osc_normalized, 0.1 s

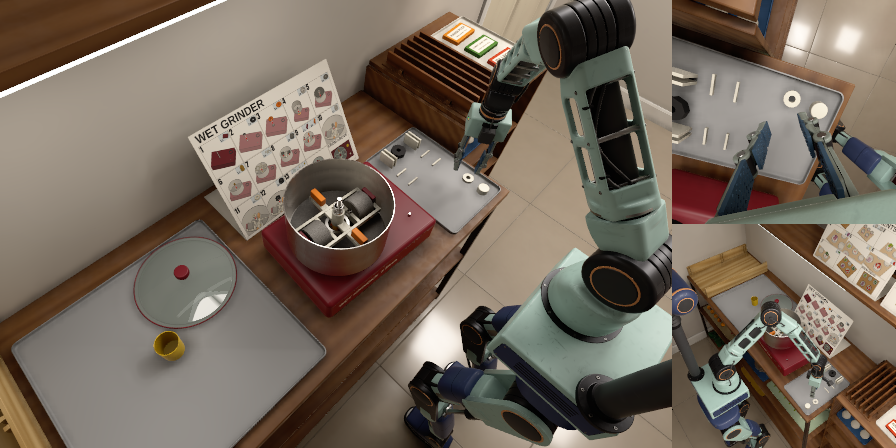R 422 -253 88, -1 1 -100, -84 -55 0, 45. Base. Camera 158 552 926, 37 -40 -84, -69 -72 4

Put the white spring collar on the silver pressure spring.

[-0.011, -0.046, -0.032, 0.004, 0.004, 0.008, 0.34, 0.000, 0.000, 0.000]
